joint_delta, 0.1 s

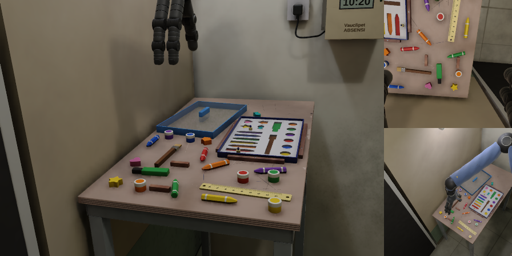R joints 121 31 -131 109 -60 17 72, 746 -197 323, 0 0 -100, 0 100 0, 152, tips 0 -91 177, 15 90 178, -15 90 178. Torso joints 889. Base. Camera 464 622 437, 29 -90 -32, -96 -29 -5

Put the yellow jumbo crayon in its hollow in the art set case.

R457516539494470471489483t500512500i500488500m500488500 B500500500
